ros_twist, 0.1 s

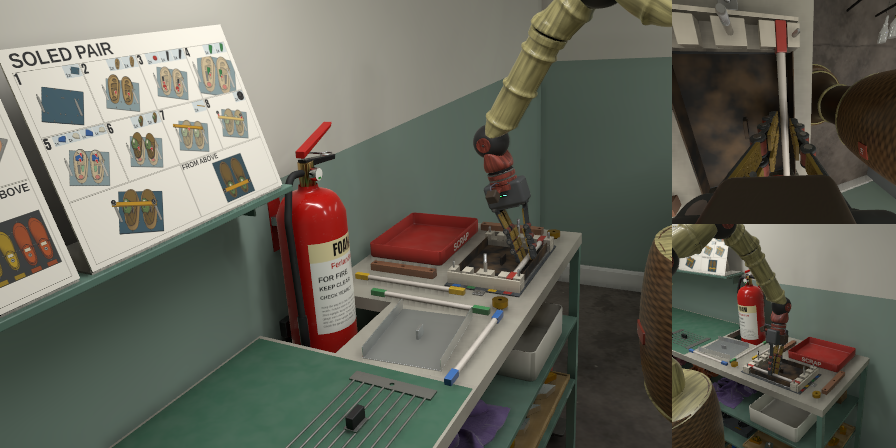R 416 -241 44, -27 8 -96, -91 30 29, 17. Base. Camera 462 1263 645, 25 -91 -32, -97 -23 -9

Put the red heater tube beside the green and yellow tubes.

twist: {linear: {x: 0.000, y: 0.000, z: 0.000}, angular: {x: 0.00, y: 0.00, z: 0.00}}
gripper: {position: 0.007}
cmd_vel: {linear: {x: 0.000, y: 0.000}, angular: {z: 0.00}}
